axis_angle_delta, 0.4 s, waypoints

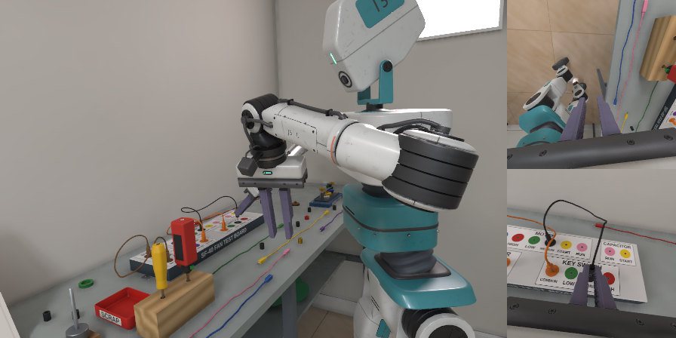R 456 -398 935, 60 -38 -71, -53 -85 0, 11. L 347 214 1069, -11 -27 -96, 93 -37 0, 24. Base. Camera 403 911 1324, -1 -99 -17, -100 2 -6

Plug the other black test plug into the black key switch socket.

right position: 0.0 0.2 -1.3; rotation: -0.40 0.91 0.05 0.3; gripper: 0.0
left position: 0.0 0.0 0.0
base: 0.0 0.0 0.0
